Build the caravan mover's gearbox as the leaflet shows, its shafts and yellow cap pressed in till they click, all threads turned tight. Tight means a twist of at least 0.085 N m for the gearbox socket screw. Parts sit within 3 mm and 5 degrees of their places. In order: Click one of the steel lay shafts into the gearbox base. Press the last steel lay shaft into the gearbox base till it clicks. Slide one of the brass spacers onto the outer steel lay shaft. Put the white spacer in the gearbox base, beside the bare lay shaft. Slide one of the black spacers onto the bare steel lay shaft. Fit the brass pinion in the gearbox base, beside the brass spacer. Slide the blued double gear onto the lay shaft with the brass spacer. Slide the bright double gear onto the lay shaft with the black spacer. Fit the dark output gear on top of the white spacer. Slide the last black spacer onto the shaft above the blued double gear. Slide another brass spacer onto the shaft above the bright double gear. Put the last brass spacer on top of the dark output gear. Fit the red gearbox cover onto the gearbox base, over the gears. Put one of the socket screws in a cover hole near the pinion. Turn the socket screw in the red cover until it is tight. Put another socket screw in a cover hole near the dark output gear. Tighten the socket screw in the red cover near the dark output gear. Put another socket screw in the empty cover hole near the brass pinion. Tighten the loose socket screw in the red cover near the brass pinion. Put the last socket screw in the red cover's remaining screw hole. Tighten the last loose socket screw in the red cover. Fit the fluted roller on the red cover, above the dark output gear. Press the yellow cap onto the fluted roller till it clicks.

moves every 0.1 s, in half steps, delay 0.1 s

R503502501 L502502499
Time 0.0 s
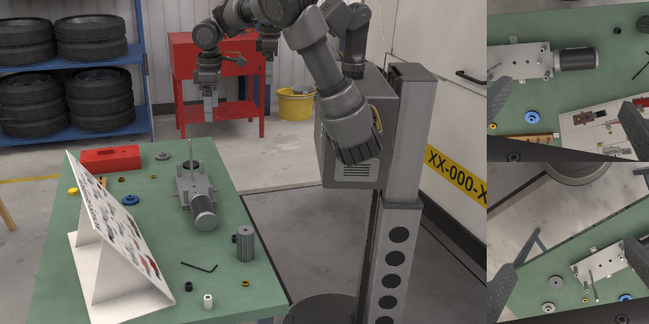C526 R519600607500600500493500400110e532534671 L476610555500600500493500400110e524526505

B495500500
R504502498 B482500500
B467500500
L517494499 B458500501
R517498499 B458500499
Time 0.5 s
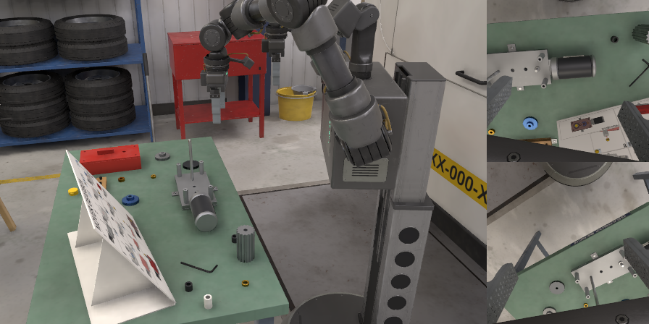C526 R527600605501600500494500400110e539534670 L484610554501600500494500400110e531527504

B469500500
B486500500
B498500495
B502500485
B502500474
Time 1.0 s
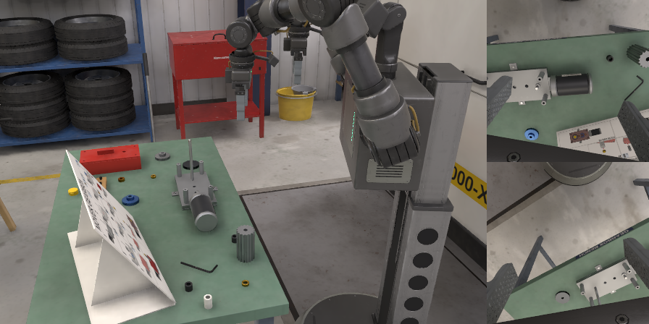C526 R540601608500600499492499400110e553536673 L497610557500600499492499400110e544527507

L502502481 B501500464
L502502490 B500500455
B500500446
R502504519 L501502517 B500500438
B500500432
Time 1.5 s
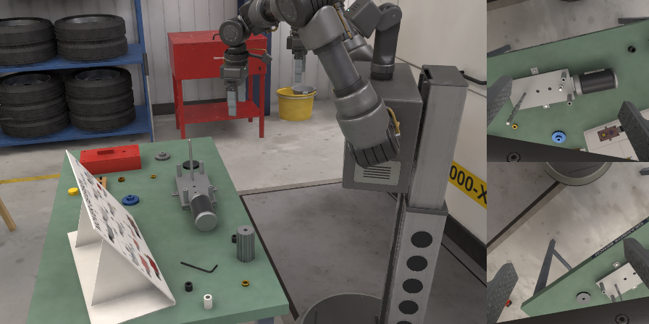C526 R544601615501600501476501403110e567535679 L493611572501600501476501403110e534527516

B500500425
L510496489 B500500420
L498502492 B499500421
B500500421
B501500422
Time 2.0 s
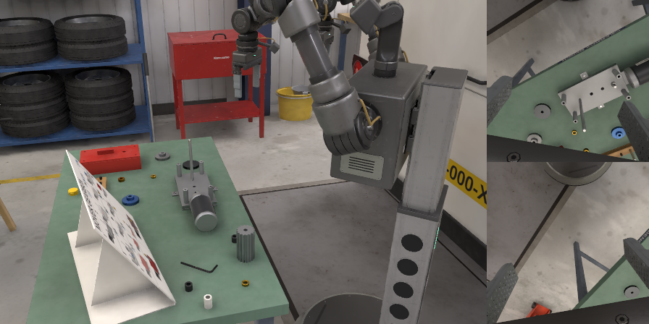C526 R563600632500600500450500413110e599535685 L502610605500600500450500413110e523527538

B501500424
B500500427
B499500433
B499500439
B499500448
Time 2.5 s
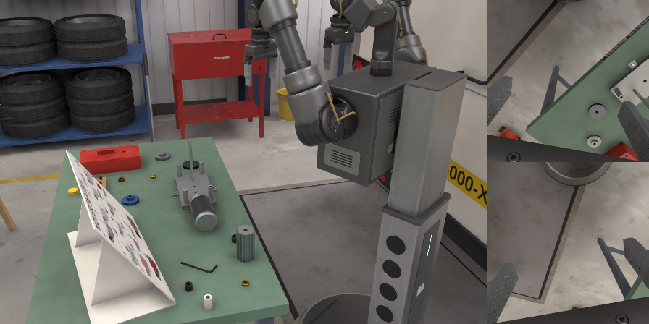C526 R581600644500600500428500430110e633535685 L515610634500600500428500430110e518527565

B499500456
B500500465
B500500474
L481506493 B500500486
R489502494 B502500495
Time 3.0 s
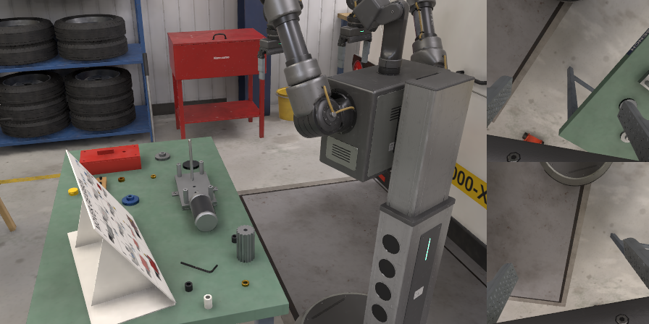C526 R593600647500600500419499441110e648535679 L526610647500600500419500441110e517527578

B507500500
R499502498 B515500501
B525500501
B534500500
L493506508 B541500500
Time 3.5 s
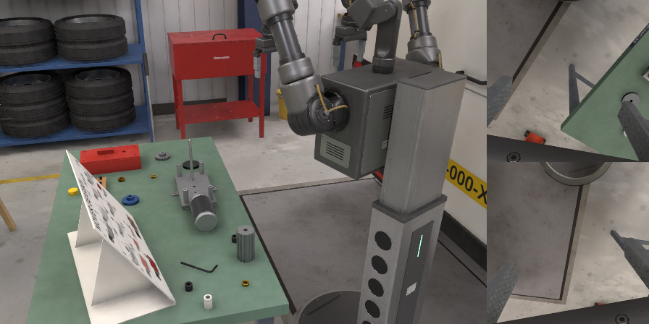C526 R588600652499600500419500441110e645534683 L521610652500600500419500441110e513527583

B548500500
B554500500
B560500500
B564500500
B567500500
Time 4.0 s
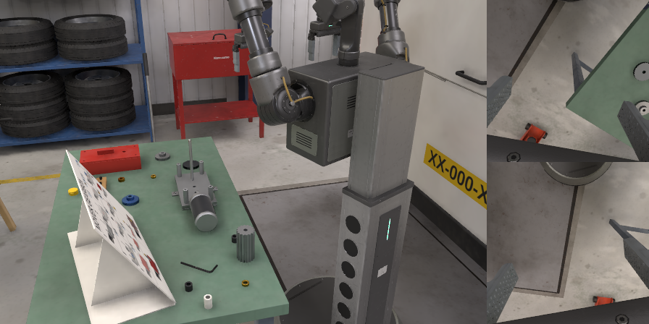C526 R570600676500600500419500441110e632535706 L504610676500600500419500441110e499527606

B569500500
B570500500
B569500499
B567500500
B565500500
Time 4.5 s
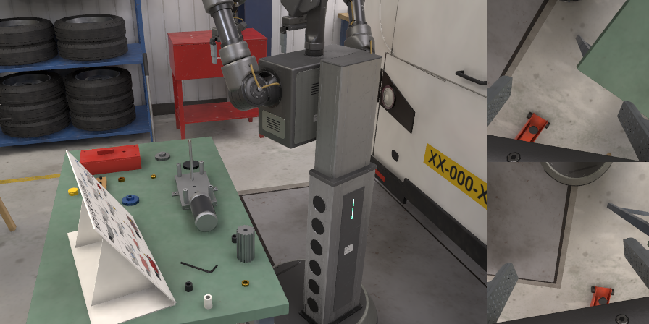C526 R547601708500600500419500441110e610535736 L480611708501600499419500441110e477527636

B560500500
B554500500
B547500500
B541500499
B534500500
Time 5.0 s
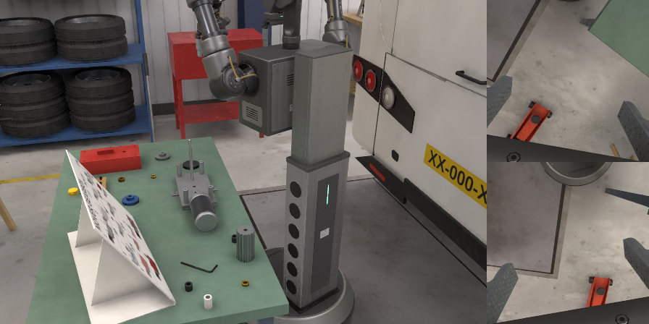C526 R532601732499600499419499442110e592535761 L465610732500600499419499442110e458526661

B526500504
B517500503
B508500500
B502500501
B499500506
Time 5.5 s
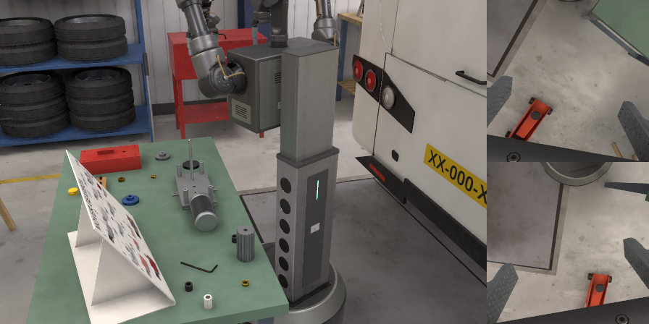C526 R524601741500600499419500441110e585536773 L457611740501600499419500441110e452527673

B499500514
B499500521
L485508507 B500500527
B500500533
B500500539
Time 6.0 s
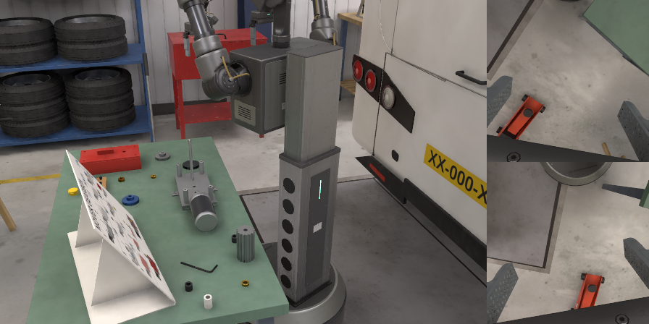C526 R519600737500600500423500436110e578536775 L452610732500600500424500436110e451527667

B500500546
R518498487 B500500550
L516494486 B499500555
B499500559
B500500563
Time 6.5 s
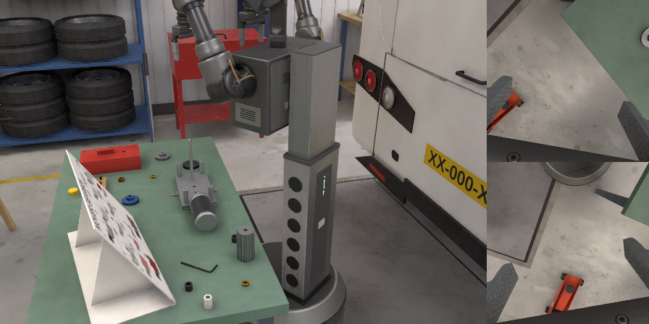C526 R506600731500600500437500422110e559536779 L441610714500600500437500422110e452526650

B501500567
B501500572
B500500576
L493502479 B500500579
B500500580
